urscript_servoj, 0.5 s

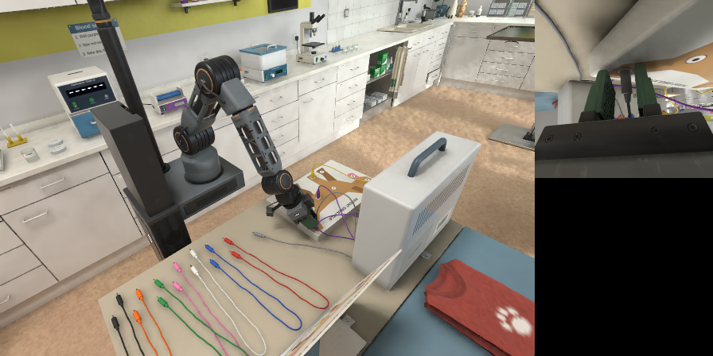R joints 82 34 118 85 20 -120, 186 -460 58, 39 -37 -84, 68 73 0, 26. Torso joints 575. Base. Camera -299 -886 699, 49 65 -58, 75 -65 -8
servoj([1.4377, 0.5966, 2.0590, 1.4916, 0.3461, -2.0966])
rq_move(183)
set_torso([0.575])
set_base([0.000, 0.000, 0.0000])

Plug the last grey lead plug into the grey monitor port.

servoj([1.4596, 0.4041, 2.1081, 1.1219, 0.3953, -1.7213])
set_base([0.000, 0.000, -0.0001])
